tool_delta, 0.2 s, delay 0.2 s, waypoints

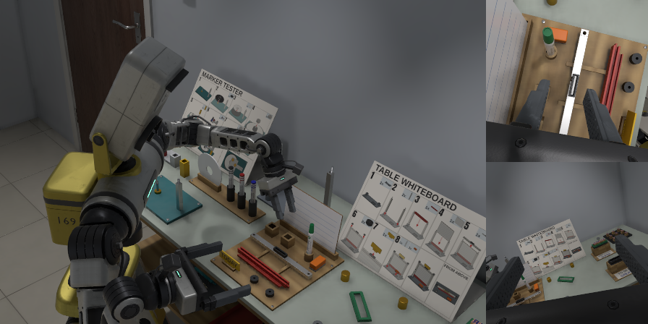R -8 830 890, 88 7 47, 46 9 -88, 110. L 151 1149 1478, 28 91 -30, -74 1 -67, 42. Base. Camera 1310, 1 55 83, 100 -2 0

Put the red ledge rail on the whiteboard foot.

R500500500 L513584542500500500500 B500500500
